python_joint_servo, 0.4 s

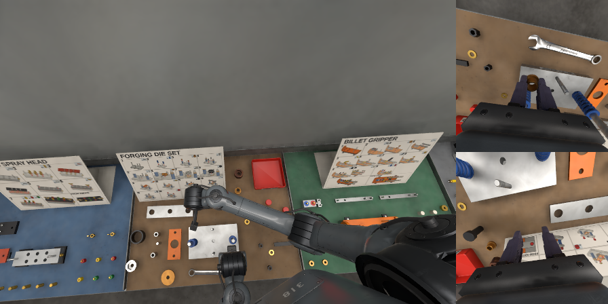R joints 5 -1 -40 78 -21 -82 85, 350 22 111, 0 0 -100, 42 91 0, 41. L joints -15 14 -69 100 48 -77 -2, 117 5 107, 0 0 -100, 42 91 0, 23. Torso joints 769. Base. Head -29 69. Camera 209 -27 996, 32 -17 -93, -48 -88 0
right.servo_j([0.095, -0.018, -0.692, 1.359, -0.367, -1.435, 1.486])
right.gripper.move(0.041)
left.servo_j([-0.265, 0.237, -1.212, 1.737, 0.840, -1.348, -0.041])
left.gripper.move(0.023)
torso.move(0.769)
base.move(0.000, 0.000, 0.000)
head.move(-0.500, 1.198)

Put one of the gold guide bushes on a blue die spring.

right.servo_j([0.021, 0.085, -0.480, 1.441, -0.517, -1.398, 1.421])
left.servo_j([-0.254, 0.357, -1.053, 1.954, 0.802, -1.501, -0.143])
left.gripper.move(0.000)
